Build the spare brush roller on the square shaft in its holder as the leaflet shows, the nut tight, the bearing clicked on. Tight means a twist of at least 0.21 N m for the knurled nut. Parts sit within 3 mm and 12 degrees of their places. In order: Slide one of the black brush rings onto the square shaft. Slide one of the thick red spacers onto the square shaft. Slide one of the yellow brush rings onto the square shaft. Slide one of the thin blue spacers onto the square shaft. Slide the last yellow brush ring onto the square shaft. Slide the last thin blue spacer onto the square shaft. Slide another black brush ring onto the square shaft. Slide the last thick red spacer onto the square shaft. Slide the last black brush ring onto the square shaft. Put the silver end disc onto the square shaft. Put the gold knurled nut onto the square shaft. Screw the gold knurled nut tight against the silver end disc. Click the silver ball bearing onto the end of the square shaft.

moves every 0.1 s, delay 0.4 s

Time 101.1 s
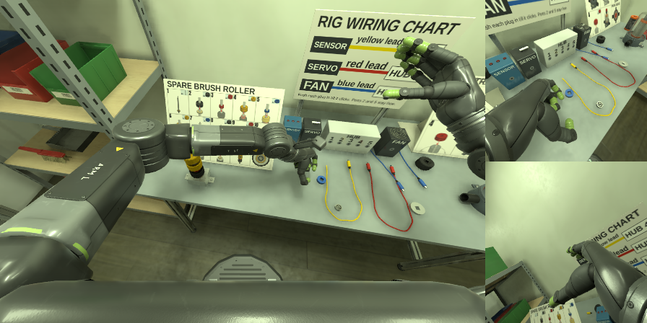C554 R573543336411500545542461582096t515488623i521606624m504606625r487607622l472604602e591485273 L558631329541582461446486417028t516483607i516423608m506457574r490460566l479461560e450578311 E500554

L512520506504494499500
L505511503502496499500
hold
hold
hold
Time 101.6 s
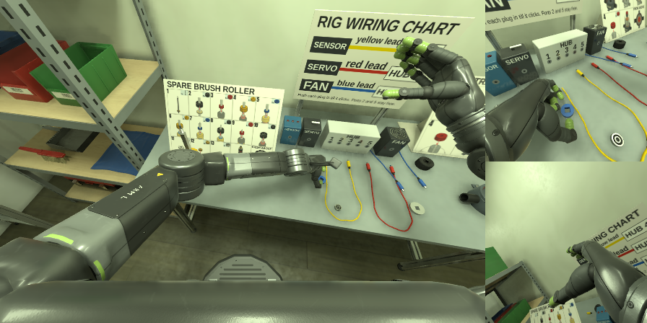C554 R572543336411500545542461582096t515488623i521606624m504606625r487607622l472604602e591485274 L573647337548585478460499408028t516483607i516423608m506457574r490460566l479461560e466589302 E500554

hold
hold
hold
L500498499
hold
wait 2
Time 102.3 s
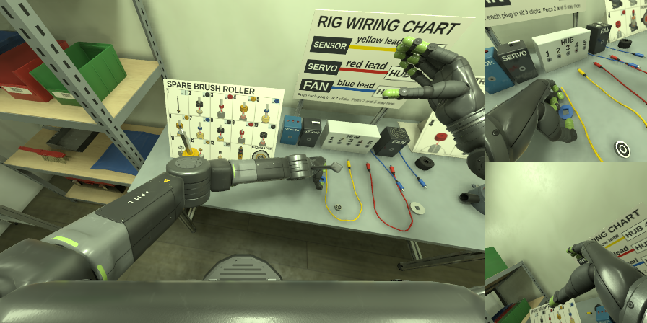C554 R572543336411500545542461582096t515488623i521606624m504606625r487607622l472604602e591485274 L574649338549585480463500407028t516483607i516423608m506457574r490460566l479461560e467590301 E500554

L499503499
L498507498
L498508498
L498506499
hold
hold
